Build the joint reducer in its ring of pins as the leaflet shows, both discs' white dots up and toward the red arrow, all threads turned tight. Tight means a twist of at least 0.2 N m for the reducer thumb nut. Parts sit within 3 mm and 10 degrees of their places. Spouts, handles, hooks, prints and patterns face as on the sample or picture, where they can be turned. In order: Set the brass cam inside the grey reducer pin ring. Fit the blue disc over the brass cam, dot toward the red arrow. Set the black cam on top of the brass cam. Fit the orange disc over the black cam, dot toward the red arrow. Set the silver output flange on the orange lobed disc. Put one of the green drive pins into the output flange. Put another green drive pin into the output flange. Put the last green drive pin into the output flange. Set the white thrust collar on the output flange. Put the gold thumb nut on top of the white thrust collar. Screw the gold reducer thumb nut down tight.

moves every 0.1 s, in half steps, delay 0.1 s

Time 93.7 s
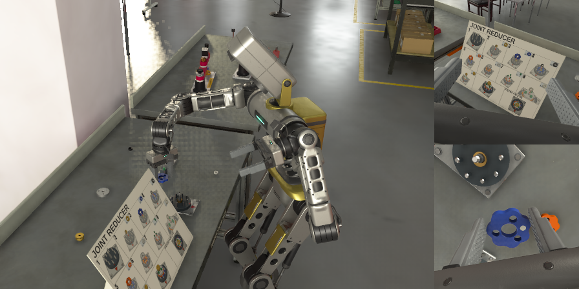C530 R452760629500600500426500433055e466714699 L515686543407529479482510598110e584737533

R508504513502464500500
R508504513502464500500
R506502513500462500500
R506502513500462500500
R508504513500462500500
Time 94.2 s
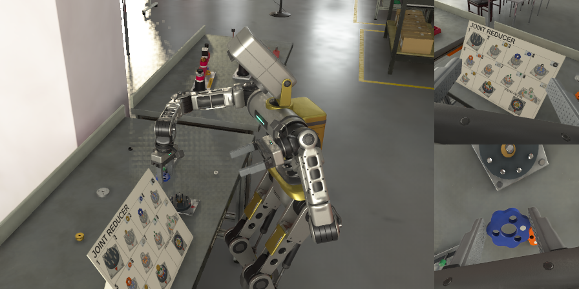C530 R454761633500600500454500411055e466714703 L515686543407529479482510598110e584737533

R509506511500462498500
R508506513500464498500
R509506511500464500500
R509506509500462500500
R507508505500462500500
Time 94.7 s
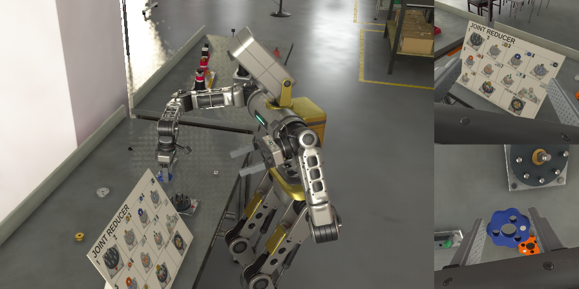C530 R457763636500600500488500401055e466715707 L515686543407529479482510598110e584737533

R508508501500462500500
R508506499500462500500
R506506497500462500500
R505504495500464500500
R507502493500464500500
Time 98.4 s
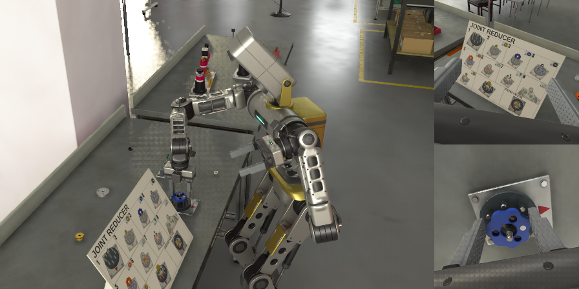C530 R469773622500600501596500473055e468717693 L515686543407529479482510598110e584737533

R500512502
R500512500500500500500
R500510500
R500510500
R500510500
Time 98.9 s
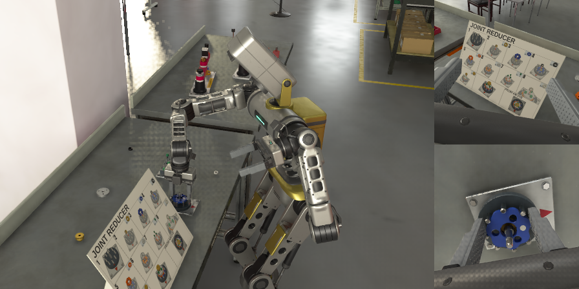C530 R469776622500600501596500473055e468718694 L515686543407529479482510598110e584737533

R500510500
R500508500
hold
hold
hold
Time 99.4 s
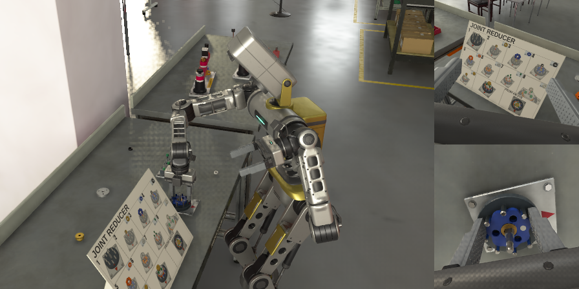C530 R469777622500600501596500473055e468719694 L515686543407529479482510598110e584737533

R500500500
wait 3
R500500500500500500510
R500500500500500500506
hold
hold
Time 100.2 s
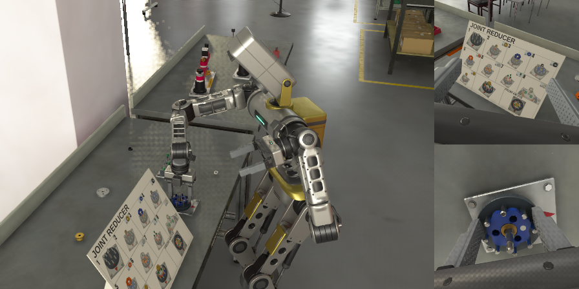C530 R469777622500600501596500473061e468719694 L515686543407529479482510598110e584737533

R500492500
R500474500
R497462506500504500500
R492462517502518500500
R487470527504530499500
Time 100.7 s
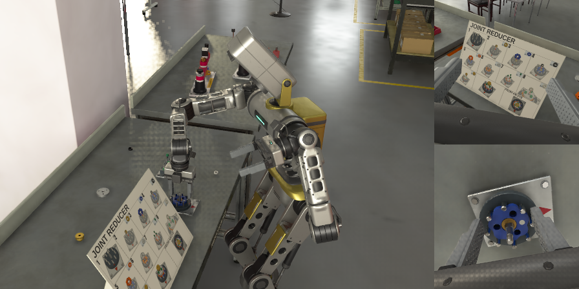C530 R469773622500600501596500472061e467717694 L515686543407529479482510598110e584737533

R479480536504534497500
R477486539504536497475
R477490541504538497500
R477494541504538497500
R476496543504538497500
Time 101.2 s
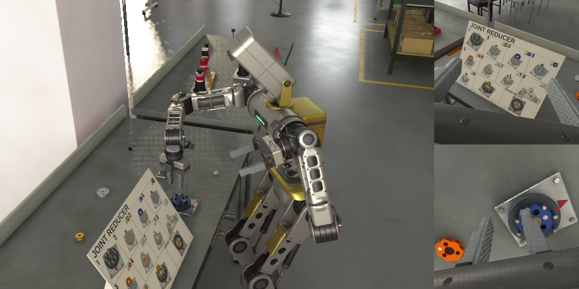C530 R464767632503600504583500444036e466714701 L515686543407529479482510598110e584737533

R476496543504538497500
R477496541504536497500
R475496541504536497500
R475496541502538496500
R475498541503538494500
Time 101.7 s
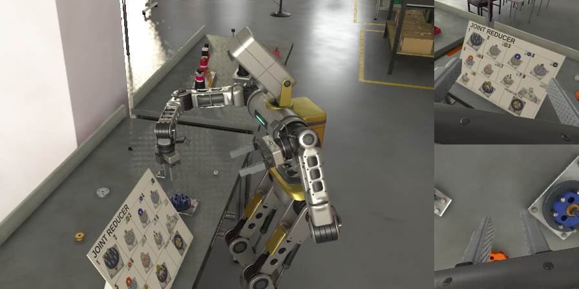C530 R457766643508599506558500418036e466714711 L515686543407529479482510598110e584737533

R475498541503536494500
R473498541502536496500
R475498541500538496500
R475498541501538494500
R472498543501536494500
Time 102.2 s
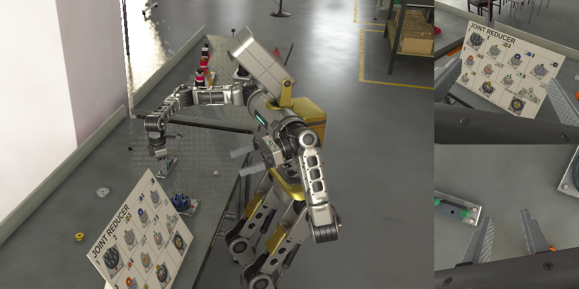C530 R450765654514599504525500403036e468714720 L515686543407529479482510598110e584737533

R473500541501536494500
R475500541501538494500
R475500541500538496500
R473500541500538496500
R473498541499536494500
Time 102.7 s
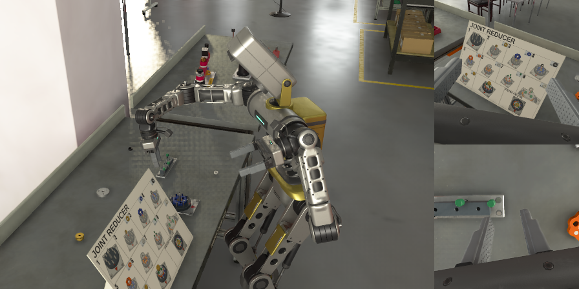C530 R443765666520598498490500401036e470714728 L515686543407529479482510598110e584737533

R471498541499536494500
R470500543499538496500
R473500541499538496500
R473500541497536496500
R471500541497536496500
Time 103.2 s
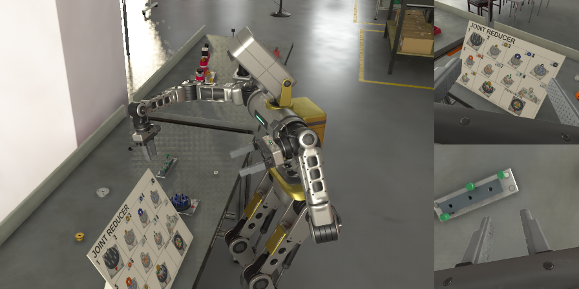C530 R435765677523597489456500410036e473714735 L515686543407529479482510598110e584737533

R472502543497538496500
R472502543499538496500
R470500543496536498500
R471500541496536498500
R470502543496538498500
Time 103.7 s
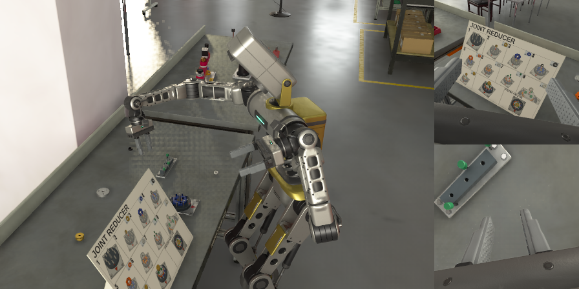C530 R427765688521595478428500431036e476714741 L515686543407529479482510598110e584737533

R470504543496538498500
R470504543494538497500
R470502543494536497500
R470502543496536498500
R470504545496538500500
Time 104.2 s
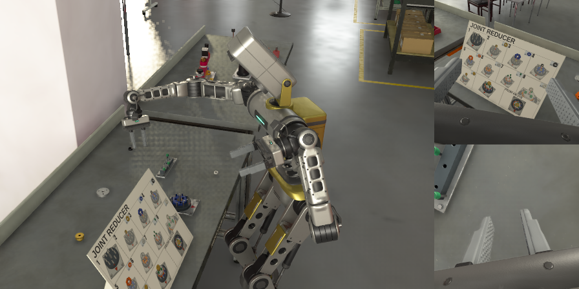C530 R419766700514594467408500461036e478714745 L515686543407529479482510598110e584737533

R470506545494538499500
R472506543494536499500
R470508543496536500500
R470510543496538501500
R473514541496538501500
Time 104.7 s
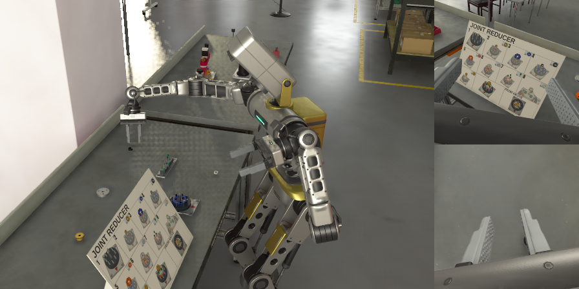C530 R411767712502592460400500495036e481715748 L515686543407529479482510598110e584737533

R475516539496534501500
R478518531496530501500
R485518520496522501500
R493516511498514500500
R498508504
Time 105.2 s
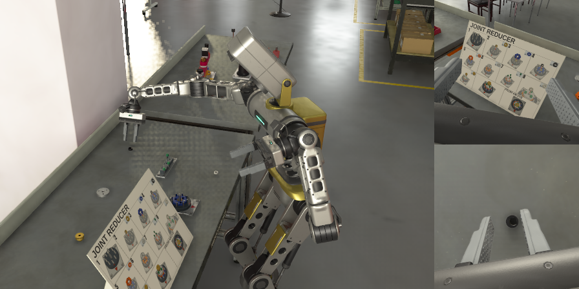C530 R405772721489590458403500524036e483717750 L515686543407529479482510598110e584737533

R500502500500502500500
hold
hold
R498512498
R499524496500498500500
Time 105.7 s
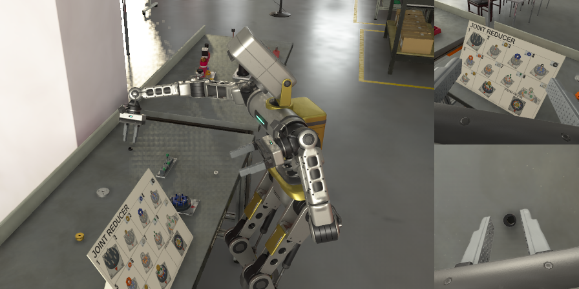C530 R405773721488590458404500528036e483717750 L515686543407529479482510598110e584737533

R499532496
R498532500500498500500
R500528500
R500522500
hold
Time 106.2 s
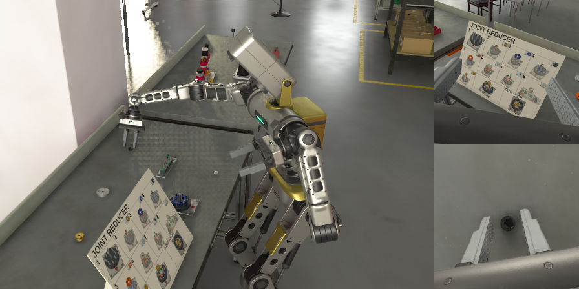C530 R404780721489590458403500526036e482720748 L515686543407529479482510598110e584737533

R500502500
R500500500
hold
R500500500500500500477
R500500500
hold
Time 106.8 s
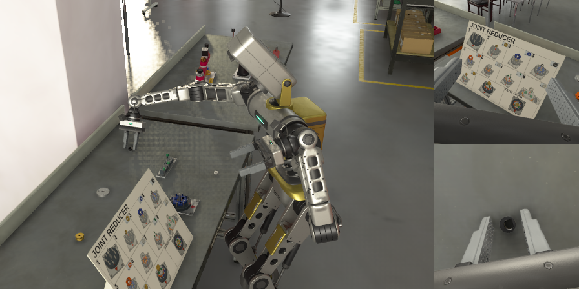C530 R404782721489590458403500526034e482720747 L515686543407529479482510598110e584737533

hold
R500498500
R503482494500506500500
R508466485500512500500
R521458464500522500500
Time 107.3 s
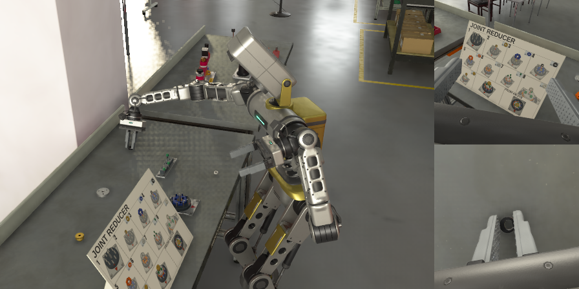C530 R405779720487590458404500529018e482720748 L515687543407529479482510598110e584737533

R534458440500528500500
R544464425500534500500
R549470415498536500500
R551478412498536500500e512480516
R551482412498536500500e501486504
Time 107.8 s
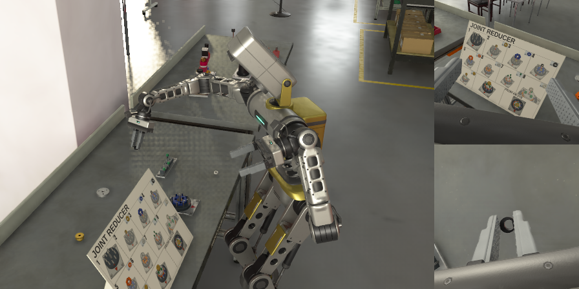C530 R415770702475590464417499555018e490715758 L515686543407529479482510598110e584737533

R551484414498538500500
R551488414498538500500
R551490414498536498500
R551490412498536498500
R551492414498538498500
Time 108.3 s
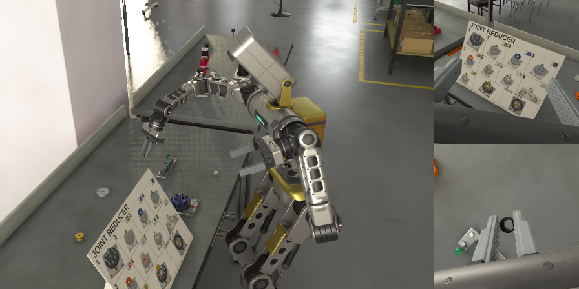C530 R429766679465590474440500580018e487714756 L515686543407529479482510598110e584737533

R553492414500538500500
R553492414500538500500
R551492414498538500500
R551494416498538500500e454510398
R553496416500538498500e460508388
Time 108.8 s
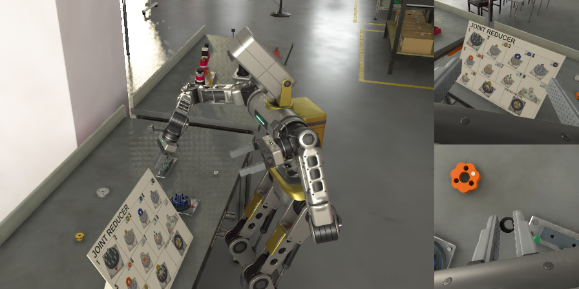C530 R443764655458590487471500596018e475719737 L515686543407529479482510598110e584737533

R553496414500538498500
R553496414500536500500
R553496414500536500500e488490373
R553496416498536500500e493462376
R550498420498534500500e500446387
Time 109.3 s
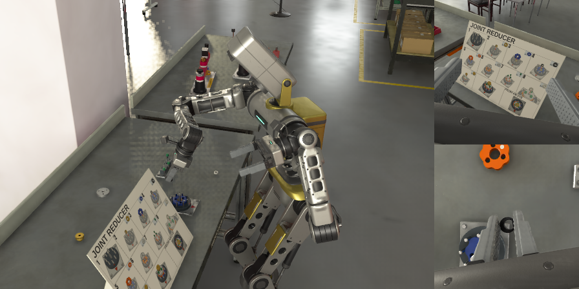C530 R458763632456590503506499600018e467721704 L515686543407529479482510598110e584737533

R545502429498530500500e508446400
R530508451500522500500e511460431
R518514472500514498500e509474461
R507510489
R502504496
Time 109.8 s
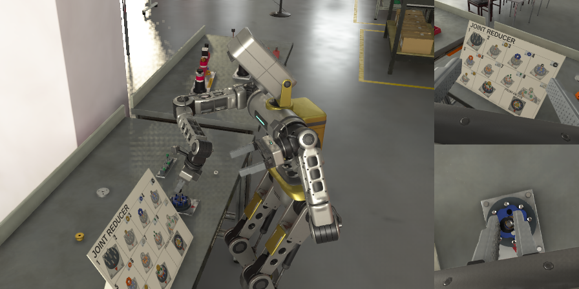C530 R466764618457590512527500596018e469709681 L515686543407529479482510598110e584737533

hold
hold
R500508502
R500518502500498500500
R498524502
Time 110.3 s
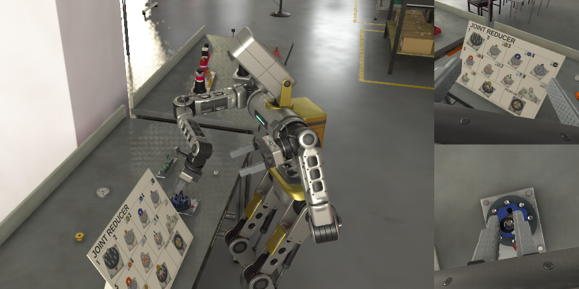C530 R467766618458590512526500596018e469709681 L515686543407529479482510598110e584737533

R498526500
R500522500
R500516498
hold
R500502500
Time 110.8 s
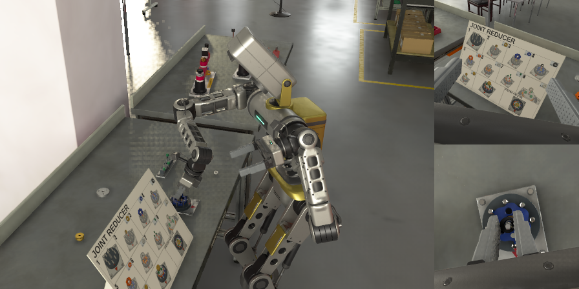C530 R466771618458590512526500597018e470712681 L515686543407529479482510598110e584737533

hold
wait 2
R500504500
R500506500
R500508500
R500510500
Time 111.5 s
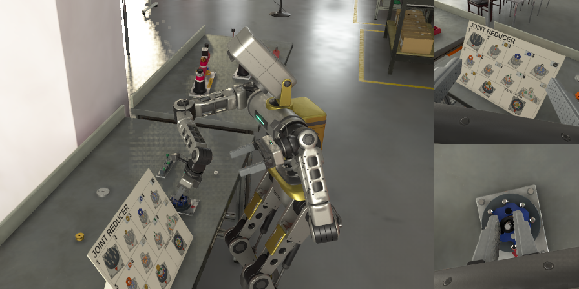C530 R466772618458590512526500597018e470713681 L515686543407529479482510598110e584737533

R500512500
R500512500
hold
hold
hold
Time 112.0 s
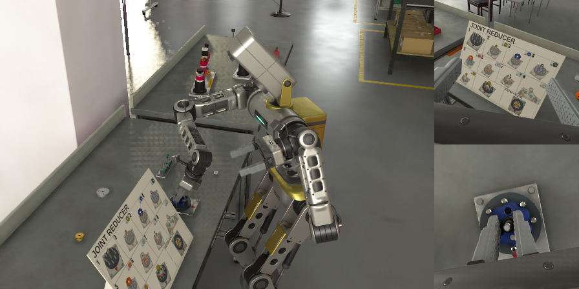C530 R466774618458590512526500597018e470714681 L515686543407529479482510598110e584737533

R500500500
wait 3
R500500500500500500510
R500500500500500500506
hold
hold
R500492500
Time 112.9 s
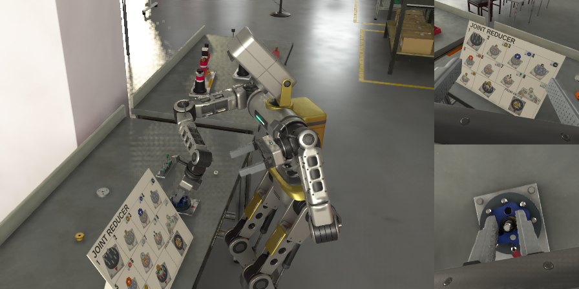C530 R466774618458590512526500597024e470714681 L515686543407529479482510598110e584737533

R500474500
R500458500498496500500
R498454500498488500500
R492460501500480498500
R488478502500470496500
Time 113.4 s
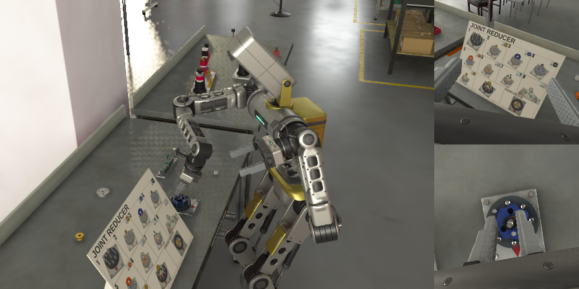C530 R466766618457590508520501598024e469710682 L515686543407529479482510598110e584737533

R486492502500464496500
R486498502500462496500
R486500502500462496500
R483502504500462496500
R485502504500462496500
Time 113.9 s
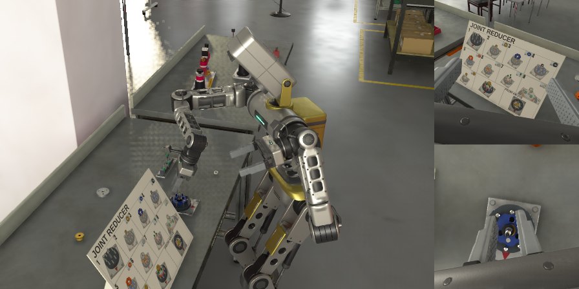C530 R462764619460592495486500599024e467707691 L515686543407529479482510598110e584737533

R486500502500462496500
R486500502500462496500
R486502502500462496500
R488502502502462496500
R487502504502464496500
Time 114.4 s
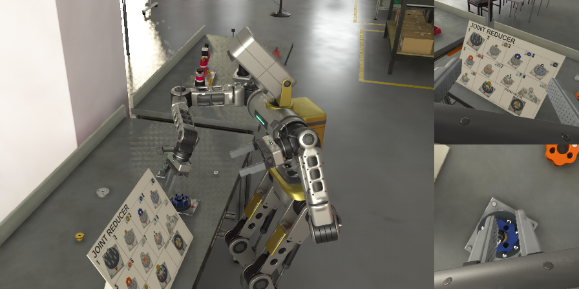C530 R458764620468593482452500588024e466707700 L515686543407529479482510598110e584737533

R487502504502464496540
R485504504502462496540
R486502502504462497539
R488502502504462497500
R487502504504462499500
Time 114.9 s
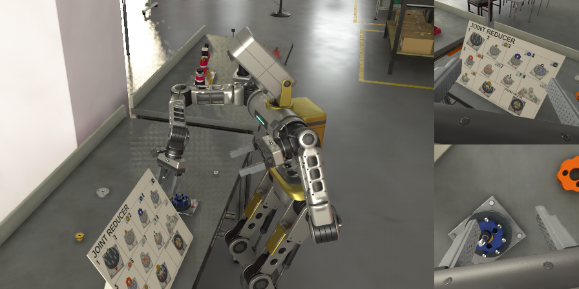C530 R455765621479595476424500565072e466707706 L515686543407529479482510598110e584737533

R487504504502462498500
R487502504504462499500
R489502505504462499500
R489502505504462499500
R487504504504462499500
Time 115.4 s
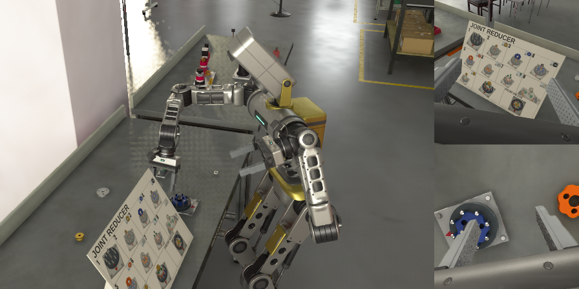C530 R451765622490596474406500535072e466708708 L515686543407529479482510598110e584737533

R487504504504462499500
R489504505504462500500
R489502507506462501500
R489502507506462501500
R487502504504462500500
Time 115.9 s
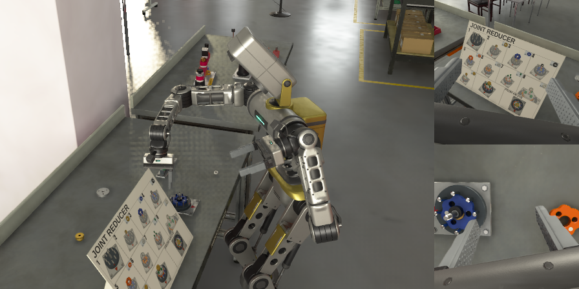C530 R448766623500597476400500499072e466709707 L515686543407529479482510598110e584737533

R487504506504462500500
R489504507504462500500
R489504507506462503500
R487502506506462503500
R487502506504462502500
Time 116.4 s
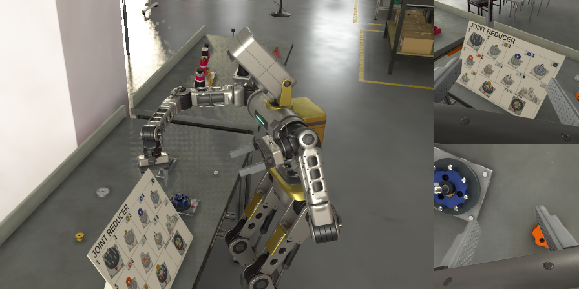C530 R445767625507598482407500464072e466709703 L515686543407529479482510598110e584737533

R489502507504462502500
R489504509504462502500
R487504508504462502500
R487504508503462504500
R489504507503462504500
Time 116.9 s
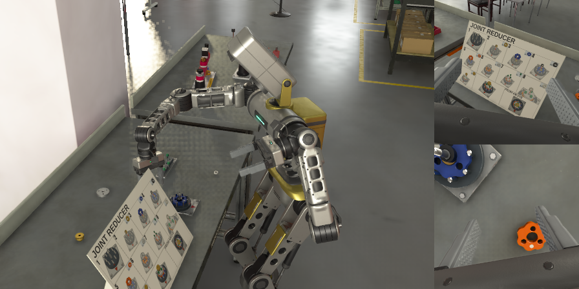C530 R442768627510599488426500433072e466709699 L515686543407529479482510598110e584737533

R489504509503462504500
R487504508503462504500
R487504508503462504500
R487504508501462504500
R487504508501462504500
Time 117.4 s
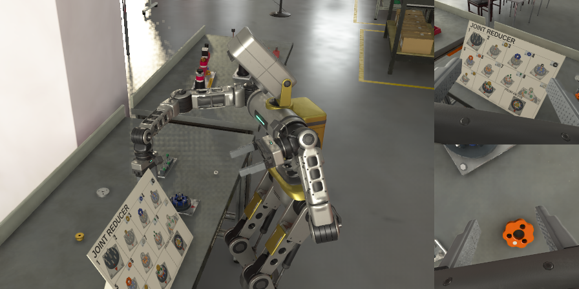C530 R438769629509599495454500411072e466709696 L515686543407529479482510598110e584737533

R487504508501462504500
R487504508501462504500
R485504508501462504500
R485504508501462504500
R487506508501462504500
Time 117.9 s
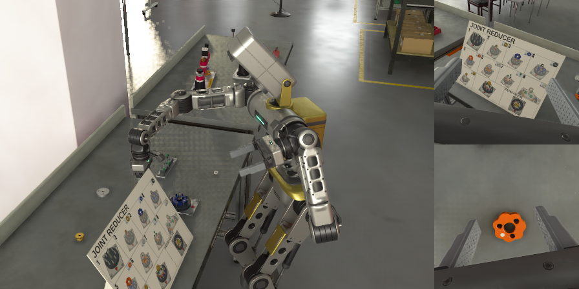C530 R434770631507600499489499401072e466709695 L515686543407529479482510598110e584737533

R487506510501464506500
R487506508499464506500
R485506508500462504500
R485508508500462504500
R487510506500464504500
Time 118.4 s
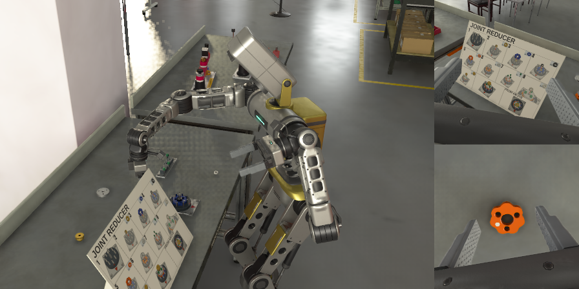C530 R430772634503600501524500403072e466709695 L515686543407529479482510598110e584737533

R491510507500470504500
R495508505500478504500
R498506502498484502500
hold
hold
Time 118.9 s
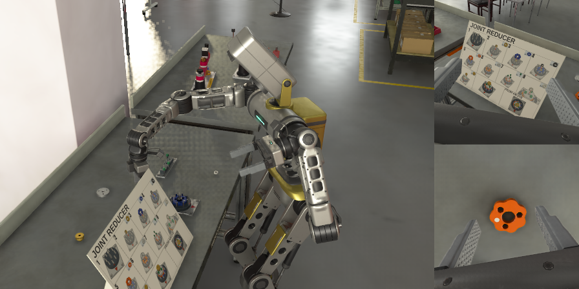C530 R429774635500600500545500411072e466710697 L515686543407529479482510598110e584737533

hold
R500510502
R500522502
R500532500
R500534498
R500528500
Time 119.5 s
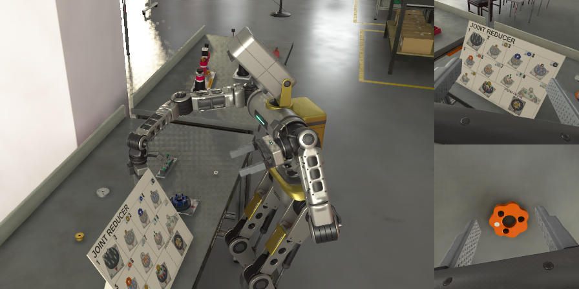C530 R429778635500600499545500411072e466712696 L515686543407529479482510598110e584737533

R500522500
hold
R500504500
hold
hold
R500498500502500500477
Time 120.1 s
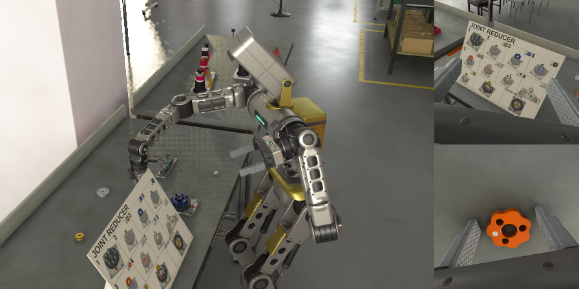C530 R429783635500600499545500411072e467715695 L515686543407529479482510598110e584737533

hold
R500500500500500500500
hold
R500494500500504500500
R500482498500510500500
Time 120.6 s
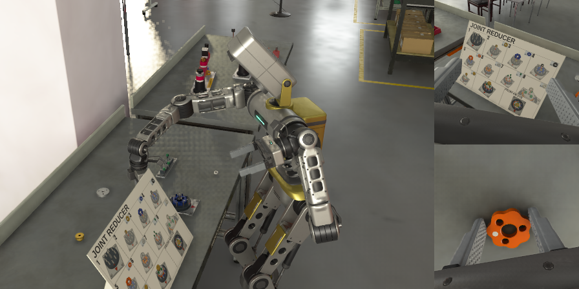C530 R429783635500600500545500411055e467715695 L515686543407529479482510598110e584737533

R502468498500518500500
R502458498500526500500
R502454498500532500500
R504452497500536500500
R506452497500538500500
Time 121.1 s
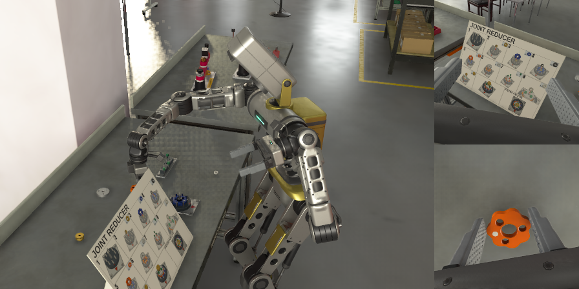C530 R429774635500600500527500404055e466710696 L515686543407529479482510598110e584737533

R506450497500538500500
R508450499500538500500e499470508
R510450499500538500500e499470506
R514454500500536500500e501474510
R518456500498536500500e500474514
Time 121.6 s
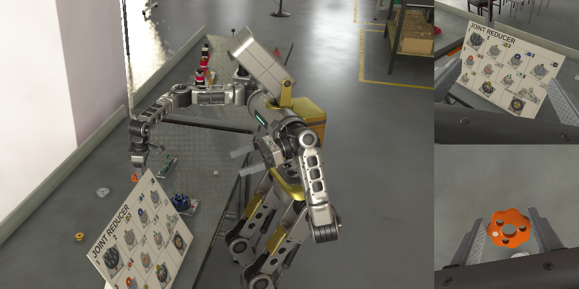C530 R431761634499600500491500400055e466703698 L515686543407529479482510598110e584737533

R524458501498538498500e500478514
R530462504500538498500
R538472505500536500500
R544484505500536500500
R546494506500538498500
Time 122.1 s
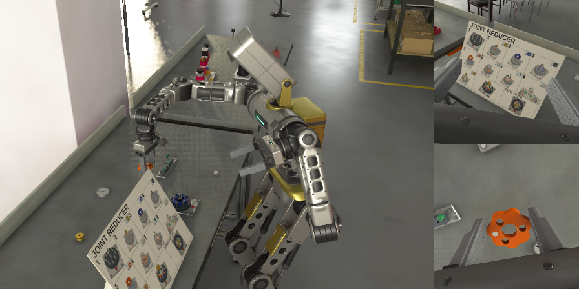C530 R439750635499600500458500409055e466697702 L515686543407529479482510598110e584737533

R546498502500538498500
R547500498500538500500
R548500490500538500500
R544500483500538500500
R541500475500538500500
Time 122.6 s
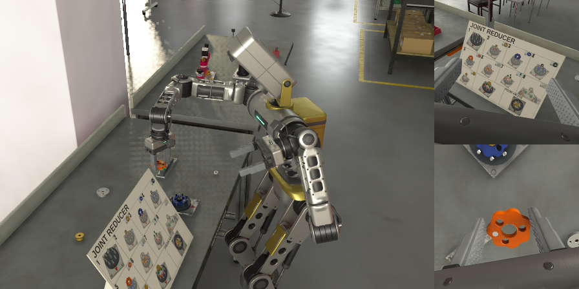C530 R451749635499600500429500430055e466696706 L515686543407529479482510598110e584737533

R538500469500538498500
R535500464500538498500
R529502461500536500500
R525504459500536500500
R523510461498538500500
